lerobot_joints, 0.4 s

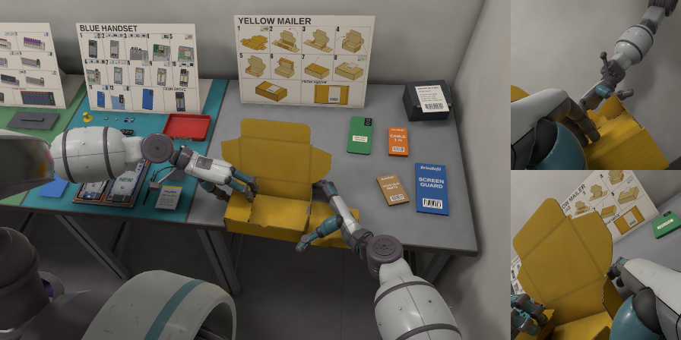R joints 19 55 -25 103 132 -29 -13, 568 -218 36, -7 94 -33, 100 7 0, 119, tips 21 -45 130, 30 160 130, 6 160 131. L joints 74 46 -81 107 109 -29 -56, 569 -37 55, 4 -43 -90, -6 90 -43, 55, tips 22 -25 153, 30 -99 155, 6 -102 154. Torso joints 496. Base. Camera 22 -358 986, 55 25 -79, 29 -95 -10
{"right_j1.pos": 18.8, "right_j2.pos": 55.4, "right_j3.pos": -24.7, "right_j4.pos": 102.8, "right_j5.pos": 132.2, "right_j6.pos": -29.5, "right_j7.pos": -12.9, "right_grip.pos": 100, "right_thumb_x.pos": 21.0, "right_thumb_y.pos": -44.5, "right_thumb_z.pos": 130.3, "right_index_x.pos": 29.9, "right_index_y.pos": 159.7, "right_index_z.pos": 130.2, "right_middle_x.pos": 5.6, "right_middle_y.pos": 160.1, "right_middle_z.pos": 131.3, "left_j1.pos": 74.4, "left_j2.pos": 45.9, "left_j3.pos": -81.2, "left_j4.pos": 107.2, "left_j5.pos": 108.5, "left_j6.pos": -29.3, "left_j7.pos": -56.1, "left_grip.pos": 46, "left_thumb_x.pos": 21.5, "left_thumb_y.pos": -25.3, "left_thumb_z.pos": 152.7, "left_index_x.pos": 29.7, "left_index_y.pos": -99.1, "left_index_z.pos": 154.6, "left_middle_x.pos": 6.4, "left_middle_y.pos": -101.6, "left_middle_z.pos": 154.4, "t1.pos": 496.0, "forward.pos": 0.0, "left.pos": 0.0, "turn_left.pos": 0.0}

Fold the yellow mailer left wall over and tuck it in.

{"right_j1.pos": 19.2, "right_j2.pos": 55.1, "right_j3.pos": -25.6, "right_j4.pos": 103.5, "right_j5.pos": 131.1, "right_j6.pos": -28.2, "right_j7.pos": -11.9, "right_grip.pos": 100, "right_thumb_x.pos": 21.0, "right_thumb_y.pos": -44.7, "right_thumb_z.pos": 130.1, "right_index_x.pos": 29.9, "right_index_y.pos": 153.7, "right_index_z.pos": 136.2, "right_middle_x.pos": 5.6, "right_middle_y.pos": 155.1, "right_middle_z.pos": 137.3, "left_j1.pos": 75.1, "left_j2.pos": 45.6, "left_j3.pos": -82.3, "left_j4.pos": 106.6, "left_j5.pos": 107.4, "left_j6.pos": -29.7, "left_j7.pos": -54.7, "left_grip.pos": 33, "left_thumb_x.pos": 21.5, "left_thumb_y.pos": -25.3, "left_thumb_z.pos": 152.3, "left_index_x.pos": 29.6, "left_index_y.pos": -93.6, "left_index_z.pos": 154.7, "left_middle_x.pos": 6.2, "left_middle_y.pos": -94.6, "left_middle_z.pos": 153.7, "t1.pos": 495.4, "forward.pos": -0.2, "left.pos": 0.1, "turn_left.pos": 0.0}
